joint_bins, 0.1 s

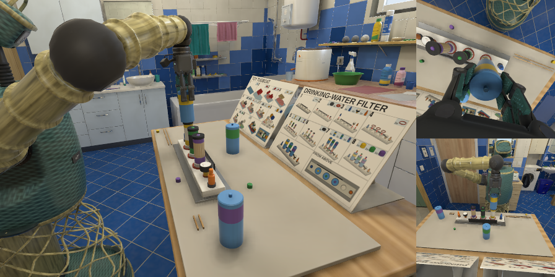R joints 120 23 89 99 -61 -96 -118, 633 64 264, 0 0 -100, -27 96 0, 53. Torso joints 474. Base. Camera 671 -818 431, 4 93 -37, 100 -6 -5

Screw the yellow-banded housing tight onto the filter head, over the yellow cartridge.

127 128 126 130 127 131 129 103 128 128 128 128
